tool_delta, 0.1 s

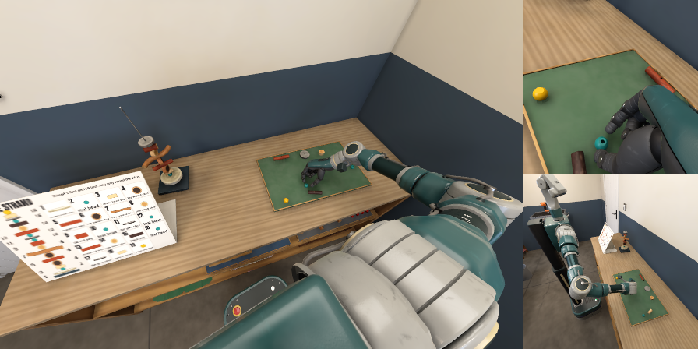R 203 646 413, -22 93 -30, -81 0 59, 12, tips 15 28 125, 15 66 125, 7 44 75, -10 40 66, -22 39 59. Base. Head -28 55. Camera 687, 0 82 58, 100 0 0

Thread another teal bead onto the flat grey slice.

R500502506500500500499t500500500i500500500m500499500r500500500l500500501 B500500500 E500500
